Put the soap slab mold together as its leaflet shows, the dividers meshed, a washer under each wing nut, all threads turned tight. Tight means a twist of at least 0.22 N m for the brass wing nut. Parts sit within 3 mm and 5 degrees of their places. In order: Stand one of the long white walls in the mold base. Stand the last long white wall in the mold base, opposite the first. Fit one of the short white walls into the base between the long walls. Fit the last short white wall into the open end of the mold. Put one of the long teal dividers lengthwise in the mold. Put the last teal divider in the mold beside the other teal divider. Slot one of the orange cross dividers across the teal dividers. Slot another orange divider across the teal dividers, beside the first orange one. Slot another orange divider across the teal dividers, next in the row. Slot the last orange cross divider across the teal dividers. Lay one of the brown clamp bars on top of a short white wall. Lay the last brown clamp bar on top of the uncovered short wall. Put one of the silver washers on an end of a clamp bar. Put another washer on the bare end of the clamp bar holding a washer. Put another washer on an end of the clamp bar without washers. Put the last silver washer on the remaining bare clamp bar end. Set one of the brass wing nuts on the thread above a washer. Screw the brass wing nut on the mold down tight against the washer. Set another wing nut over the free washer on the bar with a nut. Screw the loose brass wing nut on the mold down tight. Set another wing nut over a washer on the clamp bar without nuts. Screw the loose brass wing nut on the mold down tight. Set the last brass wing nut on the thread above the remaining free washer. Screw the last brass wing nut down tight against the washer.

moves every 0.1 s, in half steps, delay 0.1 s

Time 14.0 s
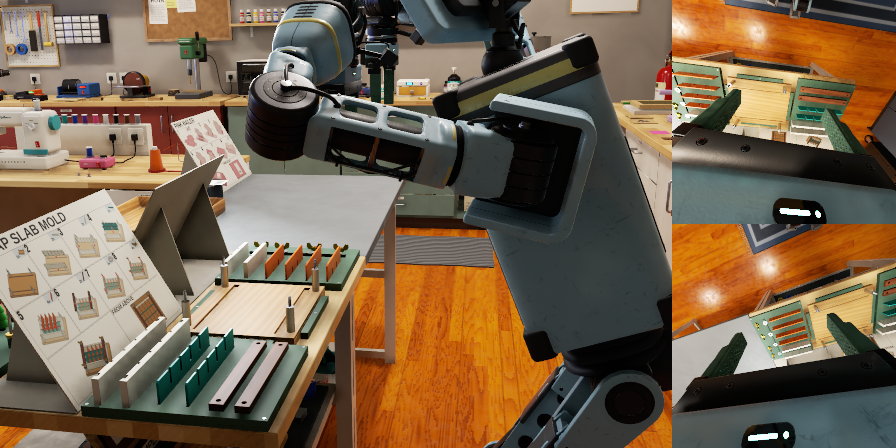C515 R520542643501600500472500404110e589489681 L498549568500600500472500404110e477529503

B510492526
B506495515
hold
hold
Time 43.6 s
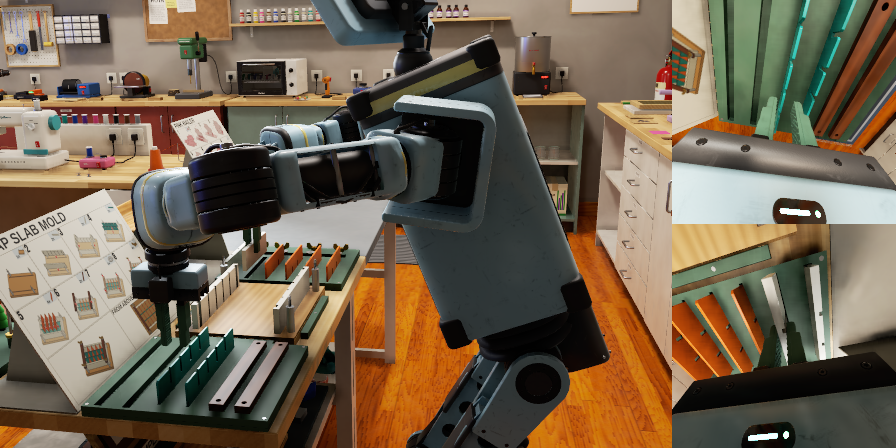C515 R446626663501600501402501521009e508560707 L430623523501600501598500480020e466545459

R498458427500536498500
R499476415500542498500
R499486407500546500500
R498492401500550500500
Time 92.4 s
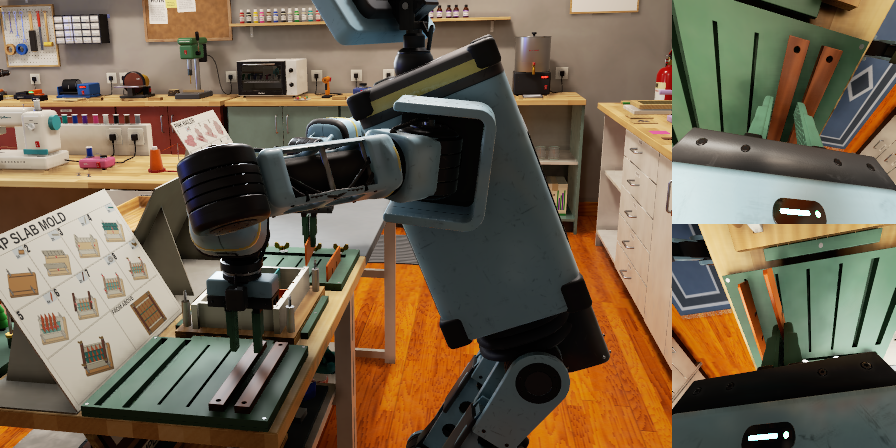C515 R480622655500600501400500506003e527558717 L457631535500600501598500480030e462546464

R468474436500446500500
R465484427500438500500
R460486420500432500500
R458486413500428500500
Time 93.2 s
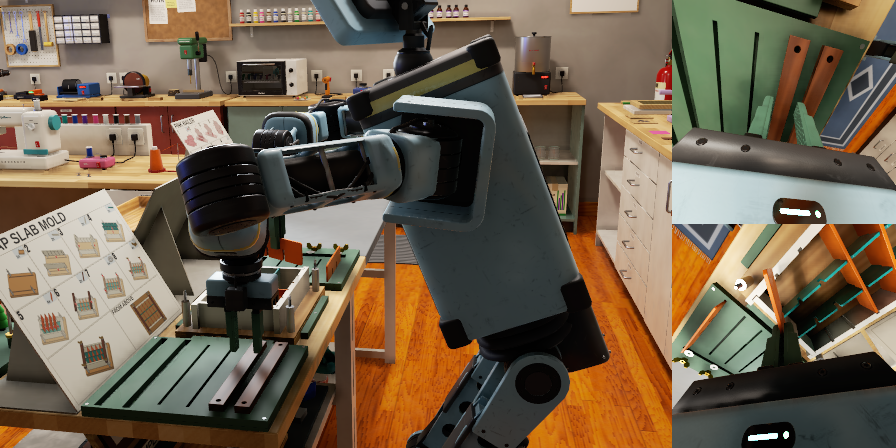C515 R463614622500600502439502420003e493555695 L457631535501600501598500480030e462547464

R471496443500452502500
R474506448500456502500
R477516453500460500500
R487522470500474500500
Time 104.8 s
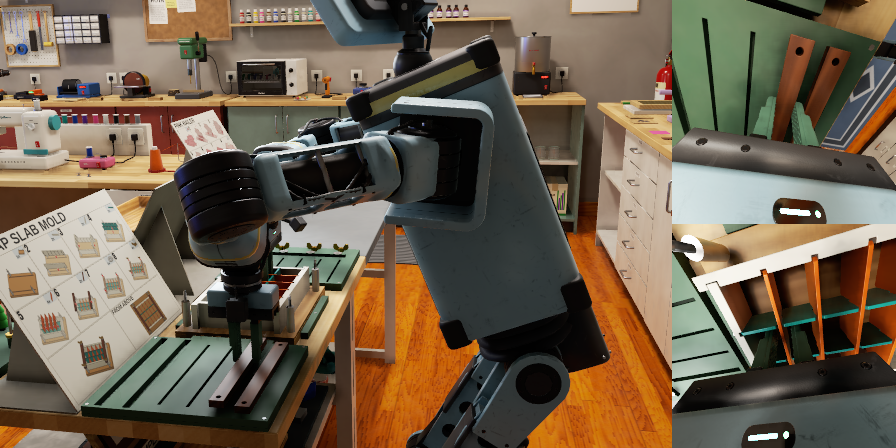C515 R458632616500600502481501402020e488566686 L457635535501600501598499480023e461548465

R498460516 L504426540500520500500e484456529
R494452532500500500509 L507436564500530500500e468460552
R491464551e522472536 L509458581499538498500e456472576
R487482567e533478543 L510478591499544498500e454484592
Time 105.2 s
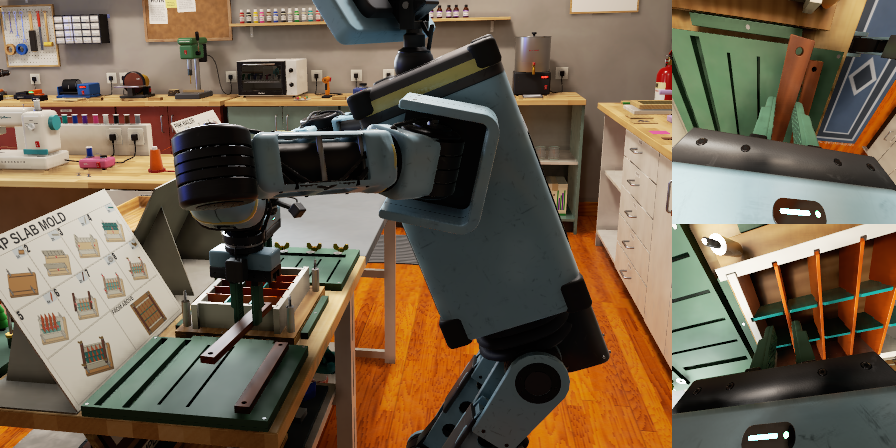C515 R457624620500600502481501402029e489561689 L458620544500600501594500466023e458539471

R484490579e542484546 L511486597500548500500e459488599
R484500589e548492547 L512492600502550500500e466496603
R482502597e549492545 L512492602502550500500e472498602
R482502598 L514492602500550500500e480498606
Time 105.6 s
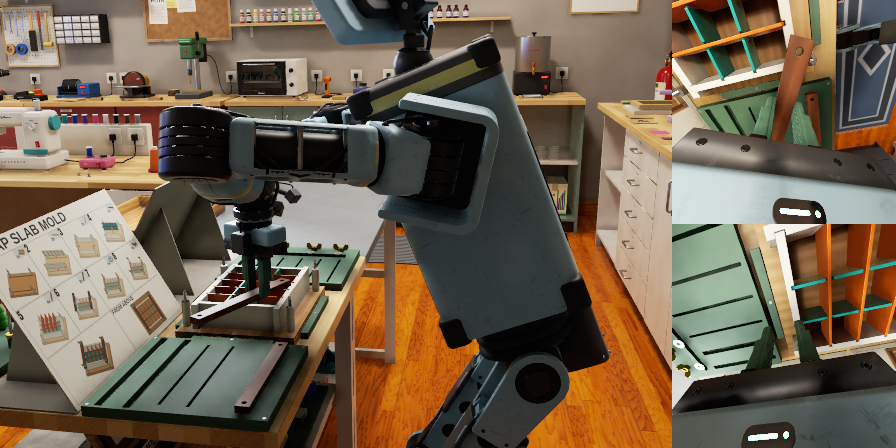C515 R454622637500600501481501402029e498558699 L461616564501600500576499435023e449537493

R481500600 L512492602500550500500e487500602
R481498600 L512492602502550499500e495502596
R482500598 L512492602502548499500
R482500598 L512492600500548500500
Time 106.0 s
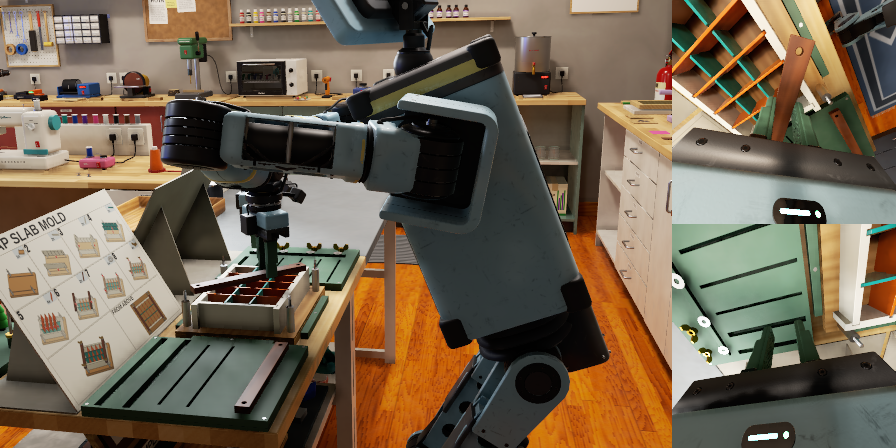C515 R450622658500600501481501402029e509556708 L463615587502600500546499411023e446537515

R482502598 L513492598500548500500
R482502597 L512492594502548500500
R484504587 L510494585502542500500
R487512577 L510500575502538500500
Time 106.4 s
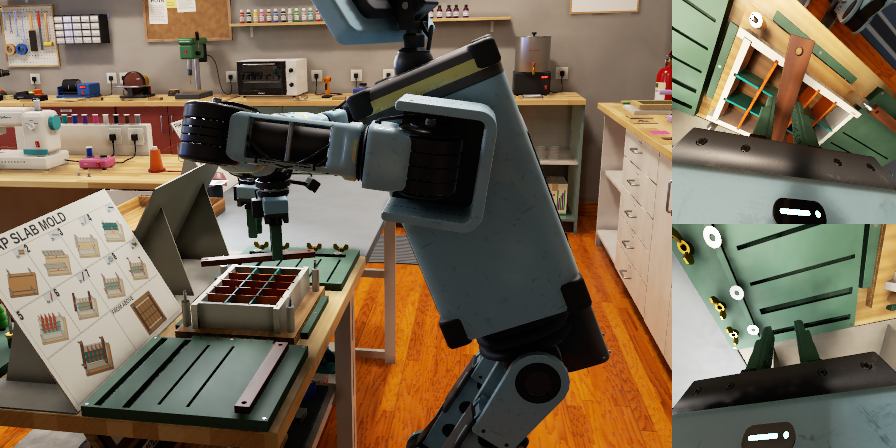C515 R446622680501600501481501402029e515555712 L466613608502600500510499401023e448539536

R489528561 L508508568502534500500
R491542543 L506516559500530500500
R494542523 L505522538500520500500
R498530510 L501522519501510502500
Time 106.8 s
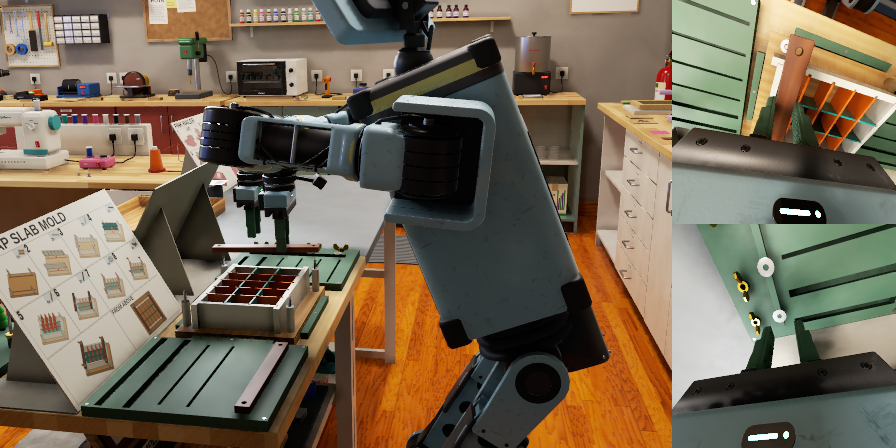C515 R443628694501600501481501402029e517557712 L468615624502600499484500401023e453543550

R500514500 L500514506
R500504498
R500500500500498500500
hold
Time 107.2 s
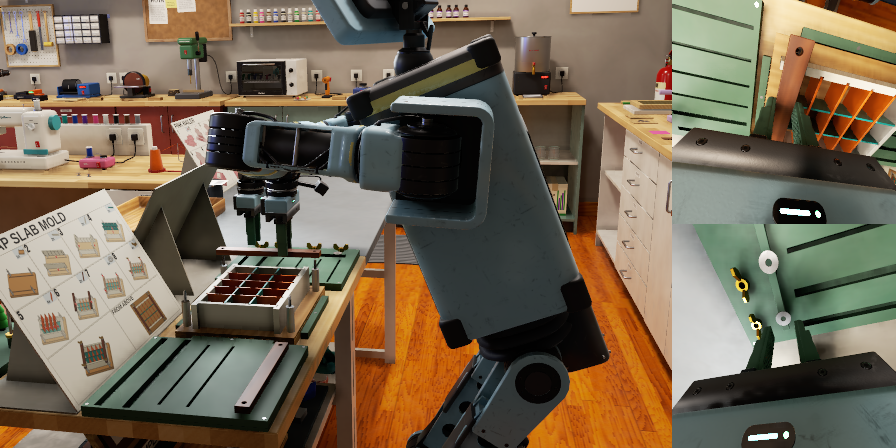C515 R443632695501600501481501402029e516559712 L468618626501600500480500402023e455545553

hold
R500500498 L498504500
L498510500
L500512500
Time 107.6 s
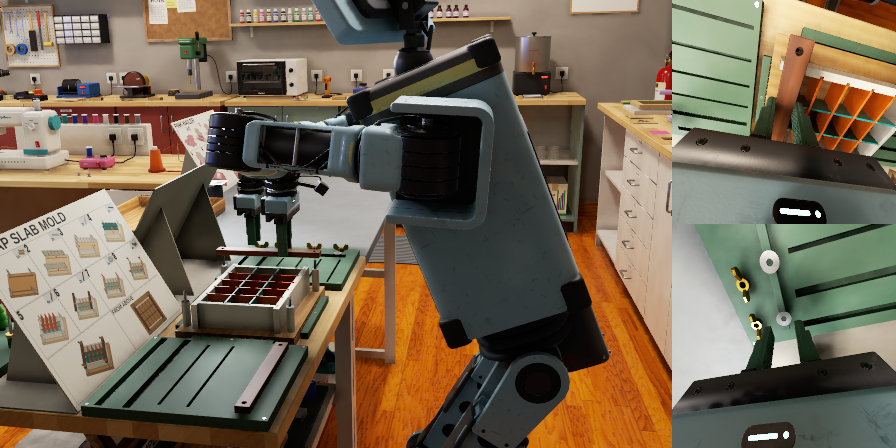C515 R443632695501600501482501402029e516559712 L468618626501600500480500402023e455546553

L500510500
L500508500502498500500
L500508500
L500504500500500500500
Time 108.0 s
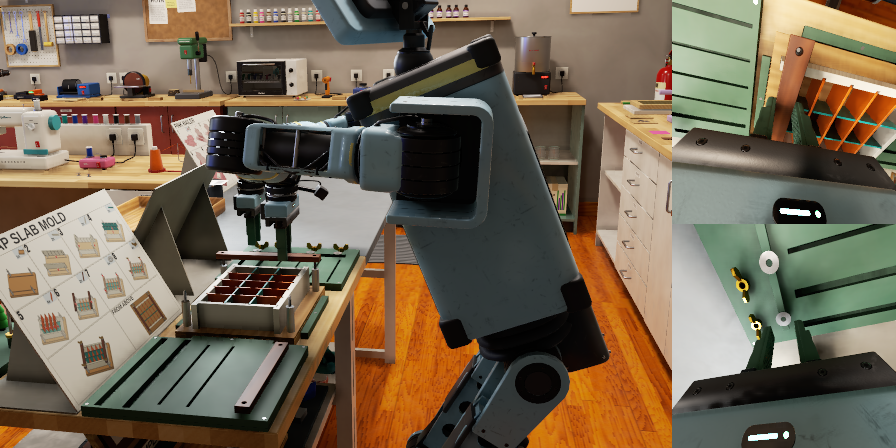C515 R443632695501600501482501402029e516559712 L468620626501600501480501402023e454547553

L500502500
hold
hold
L500504500
L500510500
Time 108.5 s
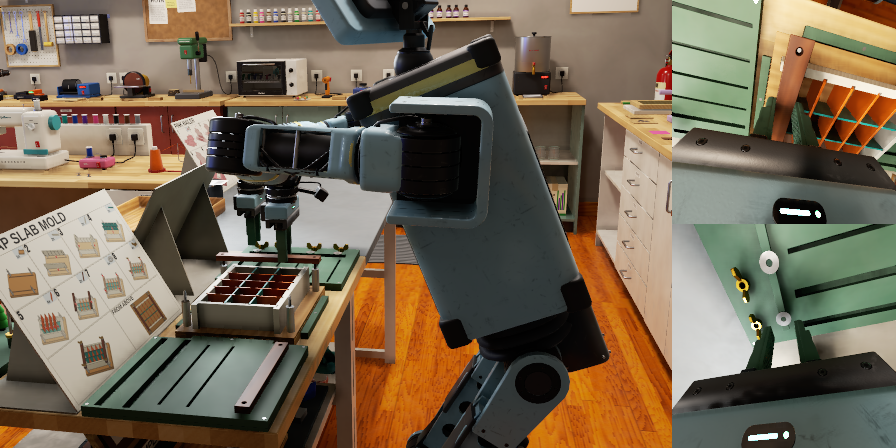C515 R443632695501600501482501402029e516559712 L468621626501600501480501402023e455547553

L500514500
L500514500
L500512500
L500510500500500500510
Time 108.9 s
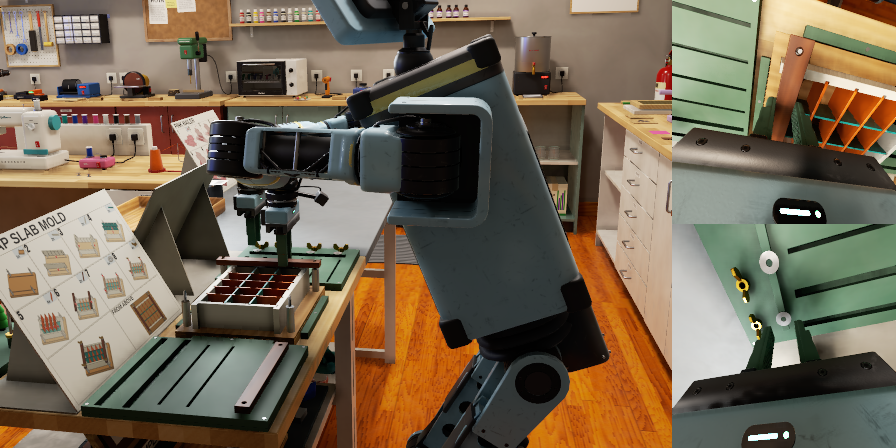C515 R443632695501600501482501402029e516559712 L468624626501600500480501402023e455549553

L500506500500500500507
hold
hold
hold
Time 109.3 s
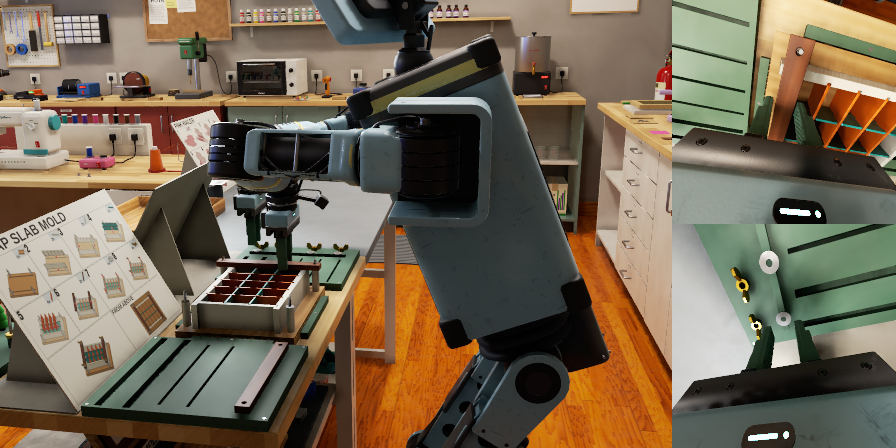C515 R443632695501600501482501402029e516559712 L468625626501600501480501402030e455550553

L500488500
L501474496500498500500
L500464475500488500500
L500462452500478500508e480462456
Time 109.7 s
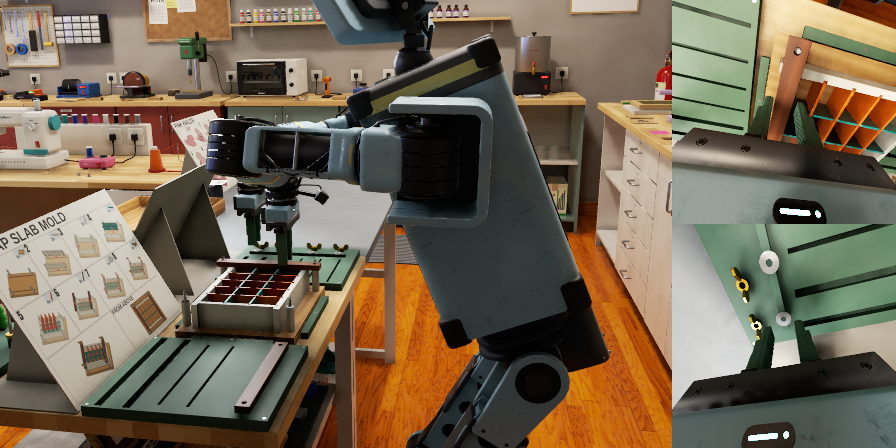C515 R443632695501600501482501402029e516559712 L468622625501600501482501402030e454548553

L498474435500470500500
L498486425498464500500
L498496417498460500500
L498500409498456500500
